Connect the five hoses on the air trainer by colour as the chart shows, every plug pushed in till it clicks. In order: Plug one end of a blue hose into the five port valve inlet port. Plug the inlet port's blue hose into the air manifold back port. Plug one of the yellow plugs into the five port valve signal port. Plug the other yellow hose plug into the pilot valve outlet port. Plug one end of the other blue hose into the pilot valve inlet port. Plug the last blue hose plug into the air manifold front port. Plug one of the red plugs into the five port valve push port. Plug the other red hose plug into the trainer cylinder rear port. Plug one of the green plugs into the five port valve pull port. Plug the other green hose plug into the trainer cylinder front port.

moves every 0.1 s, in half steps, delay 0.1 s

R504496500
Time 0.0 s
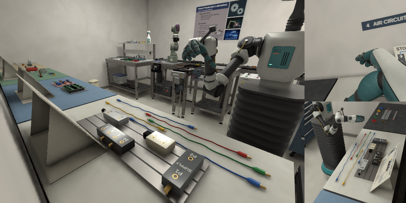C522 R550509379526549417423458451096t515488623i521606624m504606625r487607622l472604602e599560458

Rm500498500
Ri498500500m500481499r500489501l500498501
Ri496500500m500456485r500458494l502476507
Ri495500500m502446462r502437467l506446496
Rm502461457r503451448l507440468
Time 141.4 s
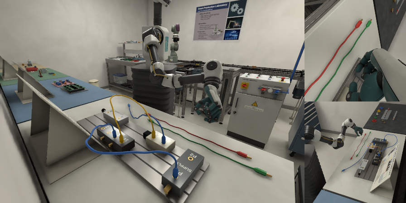C522 R556569380434573482559535427012t517528606i517566608m506543574r490540566l479539560e516544456

R547492546527474499500
R543496544527474499500
R542498543529474500500
R538500542529472500500
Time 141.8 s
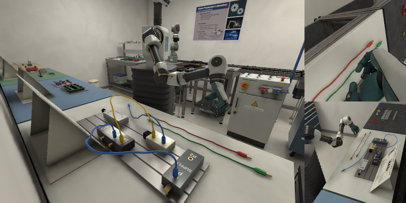C522 R566568389438577484571547447012t517528606i517566608m506543574r490540566l479539560e522543457

R534504540529474500500
R533506539527474499500
R528506535525478498500
R522506528522482499500
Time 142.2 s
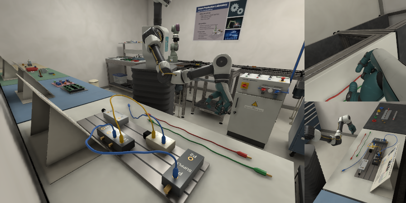C522 R573570396440579488578554470012t517528606i517566608m506543574r490540566l479539560e527542457

R513504519515488500500
hold
R500496504
hold
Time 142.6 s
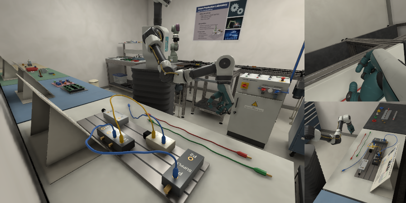C522 R575571398441580490580556478012t517528606i517566608m506543574r490540566l479539560e529541457

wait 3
B497501498
B486504492
B472508484
B458512476
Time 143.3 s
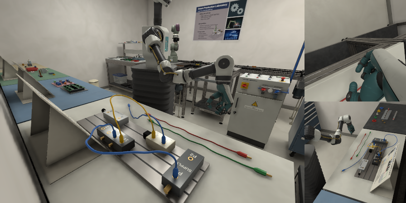C522 R571572399440580492579557477012t517528606i517566608m506543574r490540566l479539560e521541461

B450515471
B443517467
B443517467
B448516469
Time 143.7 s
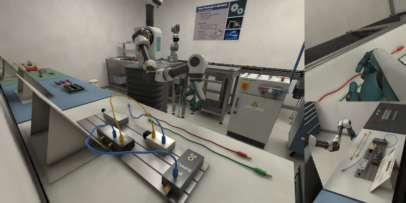C522 R537570410440580496577556469012t517528606i517566608m506543574r490540566l479539560e494541476

B456514474
B468509481
B482505489
B491502494
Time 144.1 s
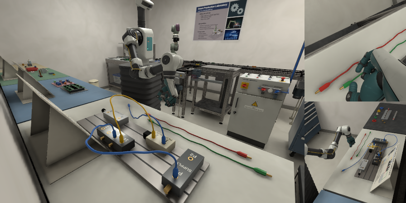C522 R513570421440580500575556464012t517528606i517566608m506543574r490540566l479539560e479541486

B487502492
B472503484
B457504476
B447505470
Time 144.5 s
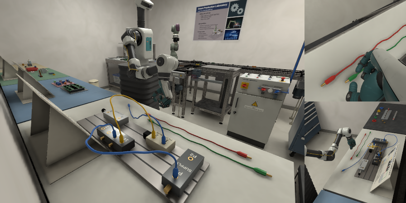C522 R503573422439579503573557462012t517528606i517566608m506543574r490540566l479539560e464541493

B442507467
B441507467
B445506469
B455505474
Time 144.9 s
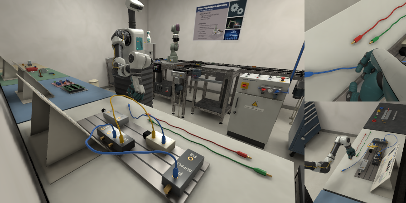C522 R465570440441580508569556455012t517528606i517566608m506543574r490540566l479539560e437541511

B467504480
B482502489
hold
hold
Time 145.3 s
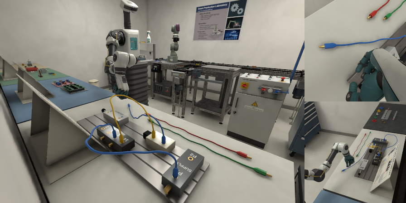C522 R449570448441580511567556451012t517528606i517566608m506543574r490540566l479539560e428540518

hold
hold
hold
hold
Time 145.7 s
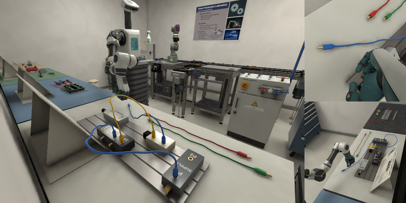C522 R450571446441580512567557452012t517528606i517566608m506543574r490540566l479539560e427541518

hold
hold
hold
R505500503507492494500
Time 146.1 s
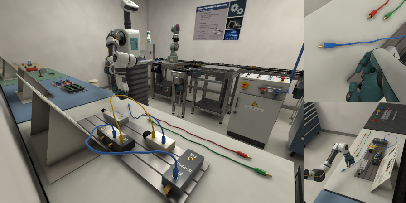C522 R450571447441580511567556452012t517528606i517566608m506543574r490540566l479539560e427541518

R510504502512486488500
R514508502516478483500
R519510502520476481500
R521508503520474476500
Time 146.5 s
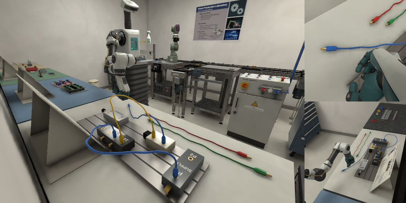C522 R452573447446583512576554465012t517528606i517566608m506543574r490540566l479539560e427538516

R522506504519474473500
R522506506520476472500
R521506507518476471500
R519506507516476470500
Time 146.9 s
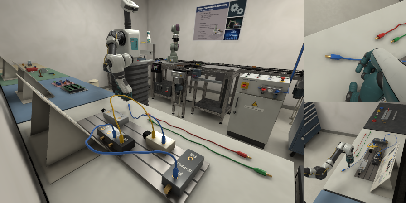C522 R457575447459590516589543486012t517528606i517566608m506543574r490540566l479539560e427534513

R520508509513476471500
R519508511512476468500
R517508515511478467500
R517506515509478467500
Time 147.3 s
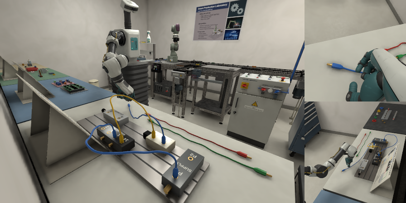C522 R462578449476595520597524505012t517528606i517566608m506543574r490540566l479539560e426530510

R517504515506480468500
R516502514504484471500
R510500511505488476500
R506498507502494486500
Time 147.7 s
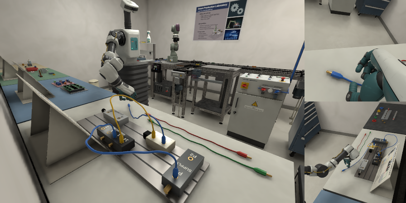C522 R466580451493597522598503518012t517528606i517566608m506543574r490540566l479539560e425528509

R502496505
hold
hold
hold
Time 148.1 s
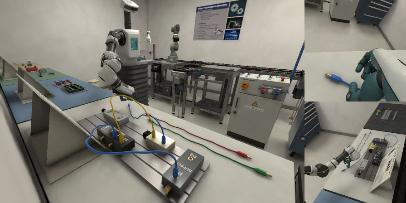C522 R466580451497597522598498520012t517528606i517566608m506543574r490540566l479539560e425528509

hold
hold
R497496505
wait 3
R497510521500496500500
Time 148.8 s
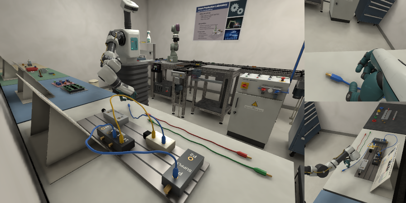C522 R466580451497597522598498520012t517528606i517566608m506543574r490540566l479539560e424528509

R496526533500492500500
R492540541500490500500
R495544535500492500500
R497544525
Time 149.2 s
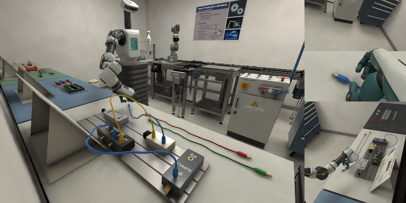C522 R465586456496597522597498525012t517528606i517566608m506543574r490540566l479539560e421534513

R500536515500498500500
R499524506
R500514504
R500504504
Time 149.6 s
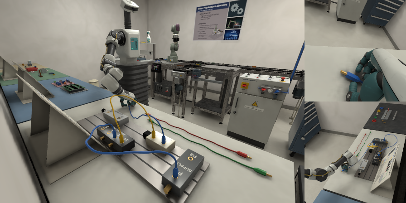C522 R465594459496597522596498526012t517528606i517566608m506543574r490540566l479539560e423535514

hold
R498498504
hold
hold
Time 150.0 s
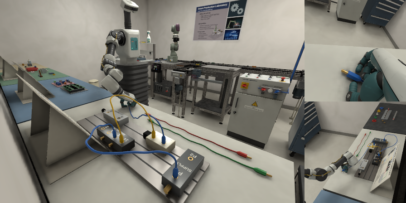C522 R465594459496597522596498526012t518528606i517566608m506543574r490540566l479539560e423535514

hold
Rt500504501i501495500
hold
Ri501495500
Rt499502500i500495500
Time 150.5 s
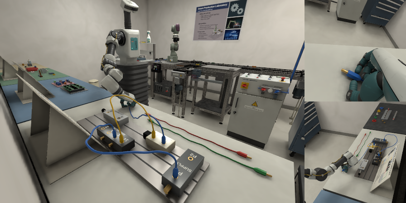C522 R465594458496597522596498526006t518531606i518562608m506543574r490540566l479539560e423535514

Rt499502500i500495500
Rt499502500i500497500
Rt500500499i500498498m500500499
Rt501503498i501496497m500500497r500501498l500500498
Rt501506497i502493496r500500497l501500497
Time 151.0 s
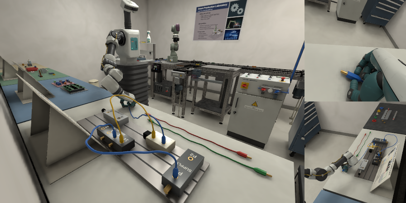C522 R465594459496597522596498526004t518532606i518559608m506543574r490540566l479539560e423535514

Ri501494497m500500497
Rt500507497i501492497m500500497r500500497l501501497
Rm500500497r500500497
Rm500500497l500500498
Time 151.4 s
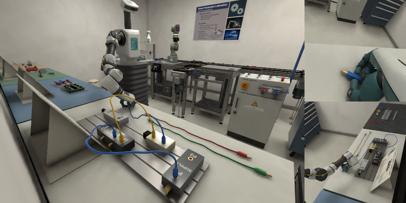C522 R465594459496597522596498526002t518534606i518558607m506543570r491540562l479540556e423535514

Rm500500497r499500497l500500498
hold
R501494503t501509496i502490495m500500497r500501497l500501498
R510474492t502517491i504483489m500501498r500501499
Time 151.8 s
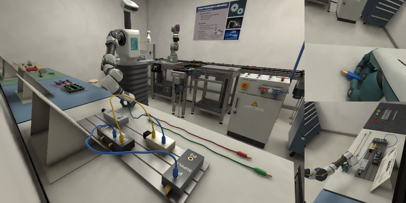C522 R465594459496597522596498526002t518534606i518558608m506543566r490540559l479540553e423535513

R517452477499502502500t503524484i506477482r500501499l500501499
R513444473502510510500t503524484m500501499r500501499l500501499
R497452479507518519500t502524485i505477484m500501498
R486462487508524526500t501520488i504481487m500501498r500501498l500501498
